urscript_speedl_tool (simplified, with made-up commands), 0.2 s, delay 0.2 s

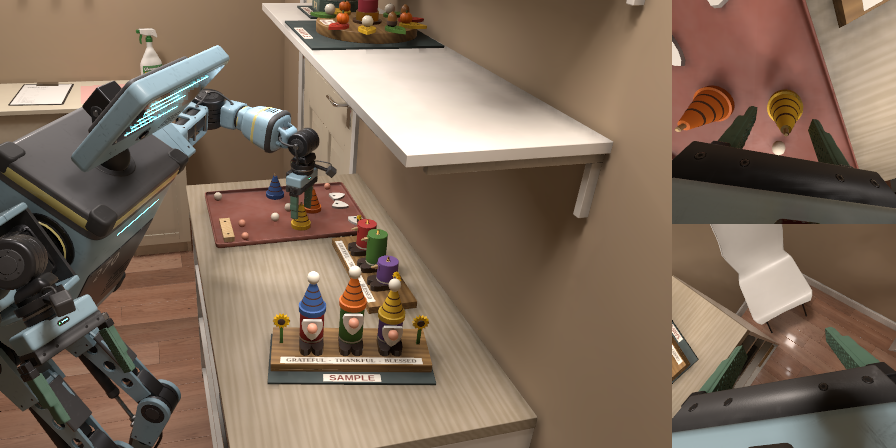R -312 653 689, 50 82 -28, -48 0 -88, 110. L -62 860 1674, -1 100 0, -42 -1 -91, 73. Base. Camera 920, 2 48 88, 100 -5 0

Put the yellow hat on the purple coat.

right: speedl(in_tool([0.000, 0.000, 0.000, 0.00, 0.00, 0.00]), a=5)
right: rq_move(0)
left: speedl(in_tool([0.007, 0.002, 0.029, 0.00, 0.00, 0.00]), a=5)
left: rq_move(86)
set_base([0.000, 0.000, 0.00])
